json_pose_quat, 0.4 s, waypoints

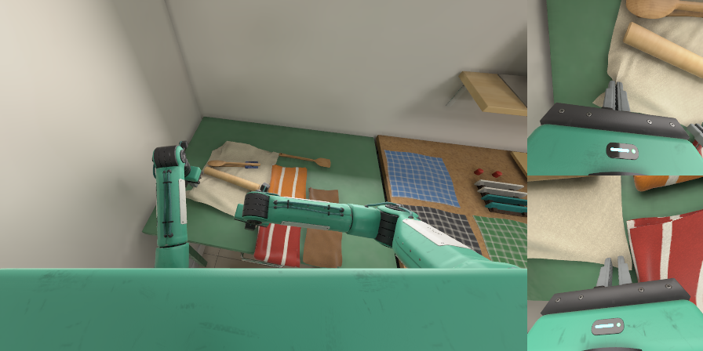R 413 49 797, 20 14 -97, -18 -97 -18, 12. L 552 274 834, 18 -4 -98, -19 -98 0, 2. Base. Head 0 55. Camera 126 0 1505, 57 0 -82, 0 -100 0
{"right": {"position": [0.413, 0.049, 0.797], "rotation": [0.080, -0.987, 0.099, -0.096], "gripper": 0.012}, "left": {"position": [0.552, 0.274, 0.834], "rotation": [0.010, 0.991, -0.093, 0.092], "gripper": 0.002}, "base": [0.000, 0.000, 0.000], "head": [0.000, 0.961]}

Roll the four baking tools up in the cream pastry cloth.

{"right": {"position": [0.412, 0.049, 0.794], "rotation": [0.079, -0.987, 0.099, -0.094]}, "left": {"position": [0.547, 0.278, 0.834], "rotation": [0.009, 0.991, -0.088, 0.096], "gripper": 0.003}}
